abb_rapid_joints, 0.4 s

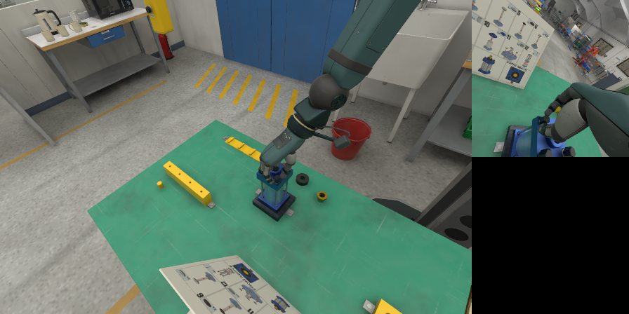R joints -58 69 83 -9 0, 384 555 181, 0 0 -100, 52 85 0, 9, tips 14 29 124, 18 62 126, 7 44 71. Torso joints 937. Base. Camera 184 859 645, 52 -46 -72, -73 -67 -11
MoveAbsJ [-58.4,69.4,82.8,-9.1,-0.2], vmax, fine, tool0;
g_MoveTo 8.7;
Set_thumb [13.8,29.5,124.1];
Set_index [17.7,62.3,125.8];
Set_middle [6.7,44.0,70.6];
Set_torso [937.0];
Set_base [0.0,0.0,0.0];

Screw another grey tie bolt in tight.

g_MoveTo 0.0;
Set_thumb [8.3,42.6,122.8];
Set_index [24.4,49.3,123.4];
Set_middle [6.7,44.0,69.7];
Set_base [-0.1,0.0,0.0];
